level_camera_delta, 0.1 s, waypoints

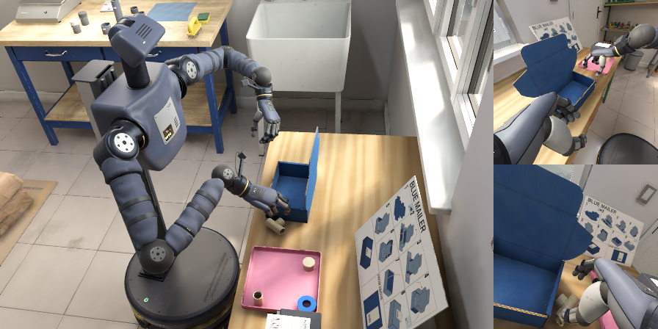R -1 1089 1029, 27 95 18, 89 -18 -41, 63, tips 15 8 124, 24 86 125, 6 86 125, -10 40 66, -22 39 60. L -46 1021 1326, -44 85 -27, -65 -9 76, 32, tips 15 -23 124, 21 -70 125, 4 -71 126, -12 -71 122, -27 -73 109. Base. Camera 1961, -6 65 75, 100 9 0

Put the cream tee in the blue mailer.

R498504496511516501506t500495500i500505500m500504500r500500500l500500500 L499500501499500500499t500500500i500500500r500500500l500501500 B500500500
